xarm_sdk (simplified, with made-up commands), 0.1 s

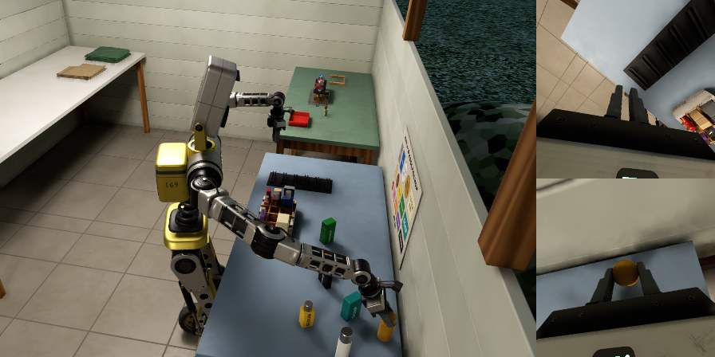R 621 -563 101, 55 -16 -82, -28 -96 0, 40. L 389 460 196, 0 0 -100, 25 -97 0, 13. Base. Camera 86 -1414 1189, 12 83 -54, 99 -12 5
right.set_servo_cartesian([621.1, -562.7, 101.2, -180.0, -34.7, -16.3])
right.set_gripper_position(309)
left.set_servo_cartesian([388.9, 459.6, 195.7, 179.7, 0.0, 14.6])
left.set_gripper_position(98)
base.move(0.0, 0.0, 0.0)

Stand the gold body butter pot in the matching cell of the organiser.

right.set_servo_cartesian([613.9, -546.1, 136.6, -180.0, -34.7, -13.5])
right.set_gripper_position(208)
left.set_servo_cartesian([388.5, 459.9, 195.8, 179.7, -0.1, 14.5])
